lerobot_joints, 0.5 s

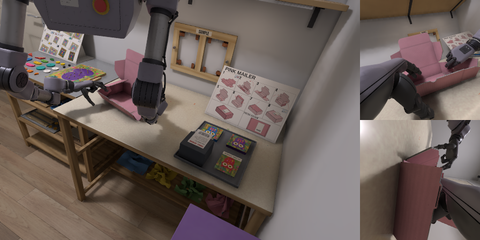R joints -37 -4 84 -67 32 -23, 279 -146 38, 84 -15 -52, 19 98 3, 0, tips 11 39 124, 21 50 126, 5 52 125, -12 43 56, -28 40 51. L joints -29 8 82 -76 54 78, 256 109 73, 16 -61 -77, -68 50 -53, 88, tips 15 5 124, 25 -98 126, 5 -98 125, -11 -40 66, -27 -38 60. Torso joints 692. Base. Camera -766 -271 676, 82 -6 -56, 1 -99 12
{"right_j1.pos": -36.8, "right_j2.pos": -4.1, "right_j3.pos": 84.0, "right_j4.pos": -66.9, "right_j5.pos": 31.7, "right_j6.pos": -23.1, "right_grip.pos": 0, "right_thumb_x.pos": 11.5, "right_thumb_y.pos": 38.5, "right_thumb_z.pos": 123.5, "right_index_x.pos": 20.7, "right_index_y.pos": 50.1, "right_index_z.pos": 125.6, "right_middle_x.pos": 5.0, "right_middle_y.pos": 51.8, "right_middle_z.pos": 125.0, "right_ring_x.pos": -11.7, "right_ring_y.pos": 42.5, "right_ring_z.pos": 55.8, "right_little_x.pos": -27.8, "right_little_y.pos": 40.3, "right_little_z.pos": 50.6, "left_j1.pos": -29.4, "left_j2.pos": 8.3, "left_j3.pos": 82.4, "left_j4.pos": -75.7, "left_j5.pos": 53.8, "left_j6.pos": 77.5, "left_grip.pos": 92, "left_thumb_x.pos": 14.8, "left_thumb_y.pos": 4.7, "left_thumb_z.pos": 124.2, "left_index_x.pos": 25.2, "left_index_y.pos": -98.2, "left_index_z.pos": 125.9, "left_middle_x.pos": 5.0, "left_middle_y.pos": -98.2, "left_middle_z.pos": 125.4, "left_ring_x.pos": -11.3, "left_ring_y.pos": -40.4, "left_ring_z.pos": 66.5, "left_little_x.pos": -27.0, "left_little_y.pos": -37.6, "left_little_z.pos": 59.9, "t1.pos": 691.8, "forward.pos": 0.0, "left.pos": 0.0, "turn_left.pos": 0.0}

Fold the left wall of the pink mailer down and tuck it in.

{"right_j1.pos": -36.5, "right_j2.pos": -4.2, "right_j3.pos": 83.4, "right_j4.pos": -66.7, "right_j5.pos": 31.4, "right_j6.pos": -23.4, "right_grip.pos": 0, "right_thumb_x.pos": 19.9, "right_thumb_y.pos": 73.0, "right_thumb_z.pos": 105.5, "right_index_x.pos": 18.7, "right_index_y.pos": 30.6, "right_index_z.pos": 116.4, "right_middle_x.pos": 5.0, "right_middle_y.pos": 35.0, "right_middle_z.pos": 115.1, "right_ring_x.pos": -11.6, "right_ring_y.pos": 42.6, "right_ring_z.pos": 55.7, "right_little_x.pos": -27.6, "right_little_y.pos": 40.4, "right_little_z.pos": 50.5, "left_j1.pos": -14.9, "left_j2.pos": 13.5, "left_j3.pos": 75.5, "left_j4.pos": -82.8, "left_j5.pos": 67.3, "left_j6.pos": 86.1, "left_grip.pos": 91, "left_thumb_x.pos": 14.9, "left_thumb_y.pos": 4.3, "left_thumb_z.pos": 124.2, "left_index_x.pos": 25.0, "left_index_y.pos": -97.8, "left_index_z.pos": 125.9, "left_middle_x.pos": 5.0, "left_middle_y.pos": -98.2, "left_middle_z.pos": 125.3, "left_ring_x.pos": -11.5, "left_ring_y.pos": -41.0, "left_ring_z.pos": 66.7, "left_little_x.pos": -27.0, "left_little_y.pos": -37.6, "left_little_z.pos": 60.0, "t1.pos": 691.5, "forward.pos": -0.1, "left.pos": 0.1, "turn_left.pos": 0.0}
